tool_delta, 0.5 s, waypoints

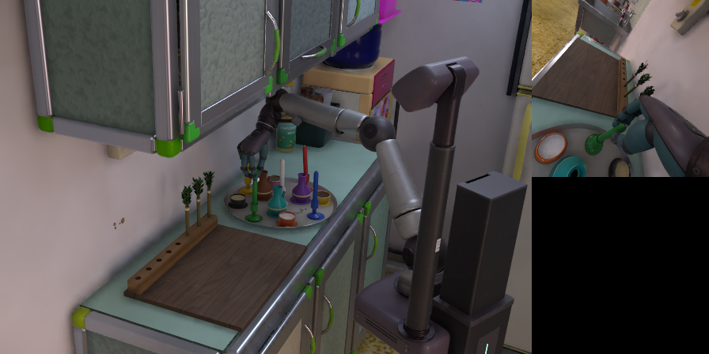R -9 820 1835, 2 100 -5, -68 -3 -73, 6, tips 15 36 124, 24 56 126, 6 56 124, -10 43 56, -22 42 51. Base. Camera 976, 1 41 91, 100 -3 0

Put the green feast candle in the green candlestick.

R500499505500500500494t500501500i500499500m500500500r500500500l500500500
